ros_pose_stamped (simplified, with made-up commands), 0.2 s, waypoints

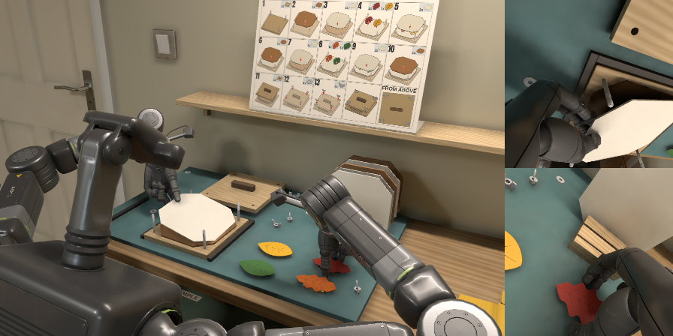R 538 -260 27, 0 0 -100, 100 -1 0, 50, tips 15 14 125, 23 79 125, 6 79 125, -10 40 66, -21 39 60. L 542 148 73, -52 -81 -26, -6 -27 96, 0, tips 15 -40 124, 24 -54 125, 7 -54 126, -10 -43 56, -22 -42 51. Base. Camera -238 -512 578, 80 46 -39, 49 -87 -1
right_pose: {position: {x: 0.5381, y: -0.2604, z: 0.0269}, orientation: {x: -0.710, y: -0.704, z: 0.000, w: 0.002}}
right_gripper: {position: 0.0504}
right_thumb: {thumb_x: 0.0154, thumb_y: 0.0136, thumb_z: 0.1246}
right_index: {index_x: 0.0235, index_y: 0.0787, index_z: 0.1254}
right_middle: {middle_x: 0.0061, middle_y: 0.0794, middle_z: 0.1253}
right_ring: {ring_x: -0.0096, ring_y: 0.0405, ring_z: 0.0664}
right_little: {little_x: -0.0214, little_y: 0.0388, little_z: 0.0599}
left_pose: {position: {x: 0.5419, y: 0.1480, z: 0.0727}, orientation: {x: 0.770, y: -0.186, z: -0.199, w: 0.576}}
left_gripper: {position: 0.0000}
left_thumb: {thumb_x: 0.0150, thumb_y: -0.0401, thumb_z: 0.1243}
left_index: {index_x: 0.0236, index_y: -0.0542, index_z: 0.1252}
left_middle: {middle_x: 0.0065, middle_y: -0.0541, middle_z: 0.1256}
left_ring: {ring_x: -0.0100, ring_y: -0.0433, ring_z: 0.0557}
left_little: {little_x: -0.0218, little_y: -0.0418, little_z: 0.0510}
base: {forward: 0.0000, left: 0.0000, turn_left: 0.000}

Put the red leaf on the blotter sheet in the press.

right_pose: {position: {x: 0.5391, y: -0.2605, z: 0.0277}, orientation: {x: -0.707, y: -0.707, z: 0.000, w: 0.003}}
right_gripper: {position: 0.0424}
right_thumb: {thumb_x: 0.0154, thumb_y: 0.0176, thumb_z: 0.1247}
right_index: {index_x: 0.0235, index_y: 0.0737, index_z: 0.1254}
right_middle: {middle_x: 0.0061, middle_y: 0.0744, middle_z: 0.1253}
right_ring: {ring_x: -0.0096, ring_y: 0.0405, ring_z: 0.0666}
right_little: {little_x: -0.0212, little_y: 0.0388, little_z: 0.0591}
left_pose: {position: {x: 0.5411, y: 0.1465, z: 0.0720}, orientation: {x: 0.799, y: -0.195, z: -0.189, w: 0.536}}
left_gripper: {position: 0.0014}
left_thumb: {thumb_x: 0.0150, thumb_y: -0.0391, thumb_z: 0.1243}
left_index: {index_x: 0.0225, index_y: -0.0557, index_z: 0.1250}
left_middle: {middle_x: 0.0065, middle_y: -0.0561, middle_z: 0.1256}
left_ring: {ring_x: -0.0102, ring_y: -0.0436, ring_z: 0.0554}
left_little: {little_x: -0.0211, little_y: -0.0409, little_z: 0.0518}
